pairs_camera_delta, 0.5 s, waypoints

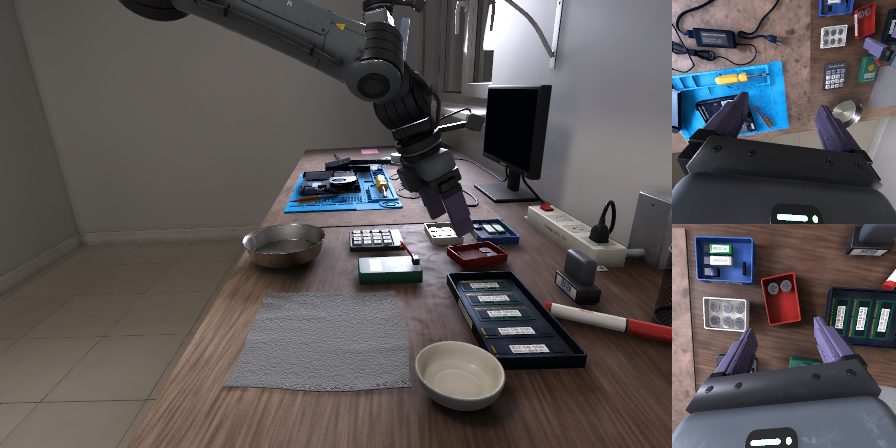R 188 -10 646, 44 81 38, 22 31 -92, 80. L 111 -345 890, 12 97 20, -31 23 -92, 94. Camera 296, -5 -94 -33

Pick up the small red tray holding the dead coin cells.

R: position x=+29 y=+53 z=+25 | L: position x=+0 y=+1 z=+0
